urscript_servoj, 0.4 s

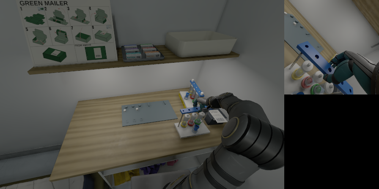R joints 67 18 27 102 36 37 -72, 464 -251 190, 7 1 -100, 99 8 7, 28, tips 12 20 104, 18 60 105, 3 60 105. Torso joints 528. Base. Camera 24 149 711, 76 -8 -64, -10 -99 0
servoj([1.1693, 0.3198, 0.4716, 1.7878, 0.6357, 0.6524, -1.2651])
rq_move(167)
set_thumb([0.012, 0.020, 0.104])
set_index([0.018, 0.060, 0.105])
set_middle([0.003, 0.060, 0.105])
set_torso([0.528])
set_base([0.000, 0.000, 0.0000])

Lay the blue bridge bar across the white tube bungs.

servoj([1.1780, 0.3356, 0.4713, 1.7987, 0.6454, 0.6388, -1.2925])
rq_move(215)
set_thumb([0.014, 0.030, 0.102])
set_index([0.018, 0.054, 0.104])
set_middle([0.003, 0.057, 0.104])
